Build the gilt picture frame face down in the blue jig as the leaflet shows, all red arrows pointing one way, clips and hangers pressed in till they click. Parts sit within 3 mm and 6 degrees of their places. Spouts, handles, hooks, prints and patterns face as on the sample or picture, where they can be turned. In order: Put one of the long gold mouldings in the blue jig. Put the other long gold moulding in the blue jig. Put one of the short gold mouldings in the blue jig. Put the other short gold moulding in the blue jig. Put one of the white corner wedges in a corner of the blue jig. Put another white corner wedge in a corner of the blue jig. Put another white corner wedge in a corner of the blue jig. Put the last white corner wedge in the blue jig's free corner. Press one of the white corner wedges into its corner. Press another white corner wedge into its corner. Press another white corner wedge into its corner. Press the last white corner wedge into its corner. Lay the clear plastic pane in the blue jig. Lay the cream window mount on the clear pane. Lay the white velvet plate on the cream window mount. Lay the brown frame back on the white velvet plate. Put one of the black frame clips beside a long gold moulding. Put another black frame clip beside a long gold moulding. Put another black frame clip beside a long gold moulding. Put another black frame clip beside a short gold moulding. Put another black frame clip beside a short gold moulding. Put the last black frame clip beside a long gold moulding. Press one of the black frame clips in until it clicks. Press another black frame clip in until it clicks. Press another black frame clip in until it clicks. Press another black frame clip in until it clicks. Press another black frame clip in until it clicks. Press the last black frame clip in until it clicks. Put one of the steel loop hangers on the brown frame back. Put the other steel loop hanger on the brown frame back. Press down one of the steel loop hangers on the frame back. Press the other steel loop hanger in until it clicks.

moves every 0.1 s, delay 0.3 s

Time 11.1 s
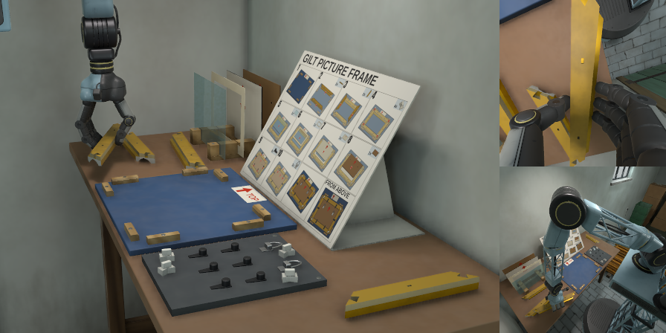C518 R400620672500600500400500508036t500469675i530529678m500529678r470529678e399437653

R516500455500539500500
R516500455499539500500
R515500455499539500500
R515500455499539500500
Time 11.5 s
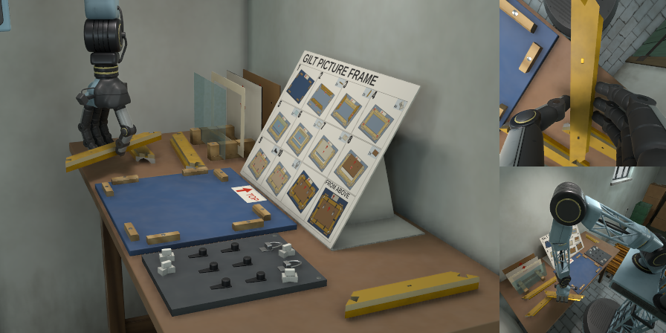C518 R407620654500600500420500560036t500469675i530529678m500529678r470529678e403435650

R516499454500539500500
R516499454500539500500e545502470
R516500454500538500500e547503466
R515500455500538500500
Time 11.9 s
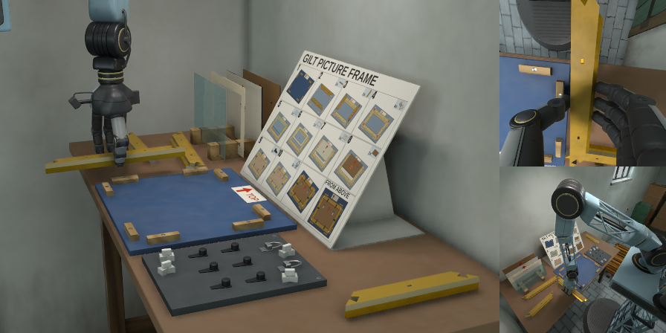C518 R413620636500600499464501593036t500469675i530529678m500529678r470529678e414435645

R515500455500539500500
R515499454500539500500
R516500455500538500500
R516500455500537500500e537504455
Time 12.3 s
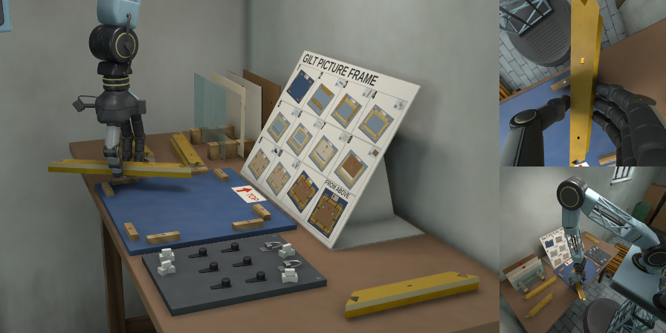C518 R420620618500600500519500598036t500469675i530529678m500529678r470529678e432436632

R515500457500537500500e533504454
R513500459500535500500e531504452
R511504466500528500500e526508459
R508509477500519500500e519511472
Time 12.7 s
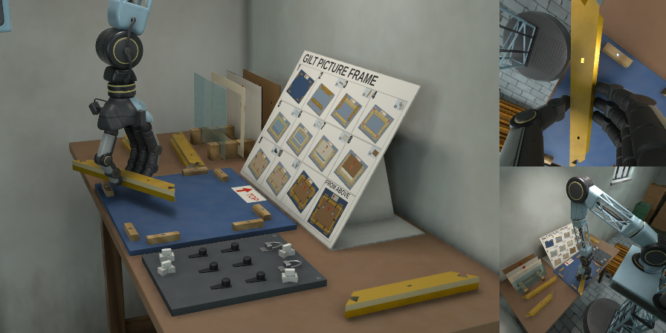C518 R426620599500600499568500574036t500469675i530529678m500529678r470529678e450438613

R504508489500510500500e511510485
hold
hold
hold
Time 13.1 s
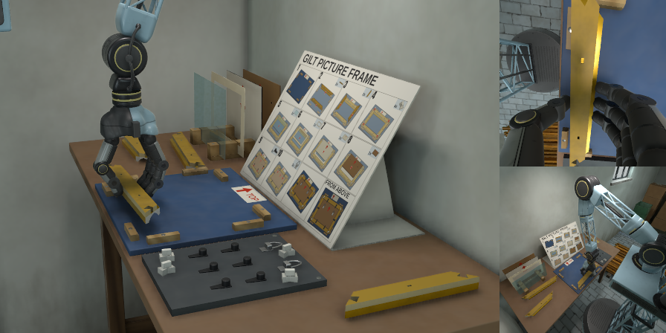C518 R431622586500600500591500541036t500469675i530529678m500529678r470529678e461441596

hold
hold
R499500500
R499500501
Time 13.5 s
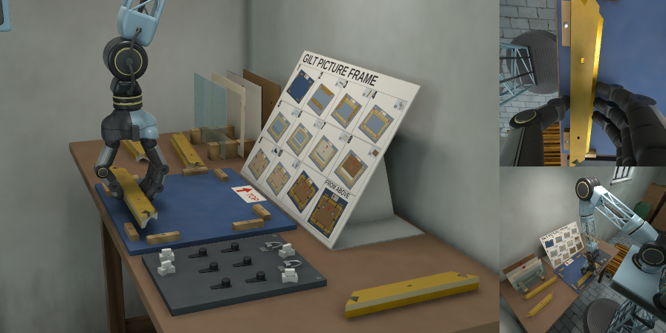C518 R431622585500600500593500538036t500469675i530529678m500529678r470529678e463442595

hold
hold
hold
R499504497500501499500
R499508495
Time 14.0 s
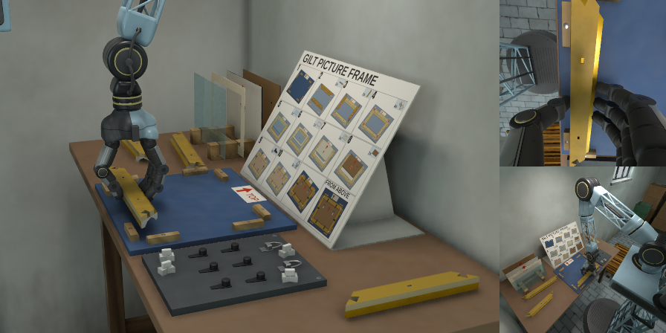C518 R431622585500600500592500538036t500469675i530529678m500529678r470529678e462442595

R499511495
R500510498501500499500
R499509500
R500508500
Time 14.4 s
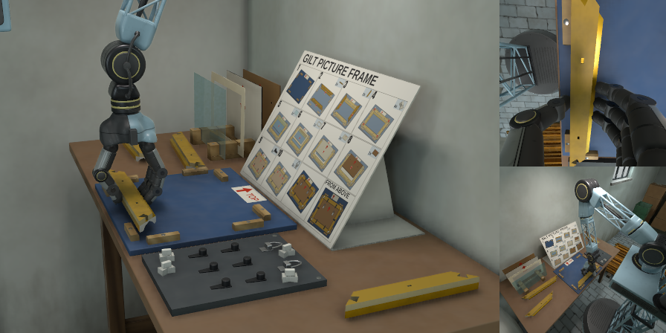C518 R431625584501600499593500537036t500469675i530529678m500529678r470529678e463444595

R500505500i500487496m500487496r500487496
hold
hold
hold
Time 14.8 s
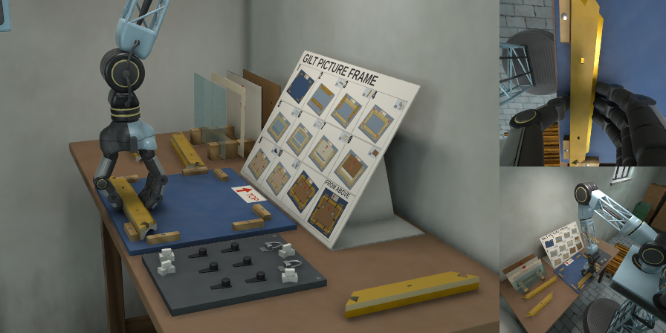C518 R431628584501600500593499537036t500469675i530529678m500529678r470529678e465449595

hold
Rt500511497i500494498m500494498r500493498
R499500499t500501500i500499500m500499500r500499500
Rt500499500i500501500m500501500r500501500
hold
Rt500499500i500501500m500501500r500501500
R499500500t500499500
R499498500t500495500i500505500m500505500r500505500
R500494500t500494500i500506500m500506500r500506500
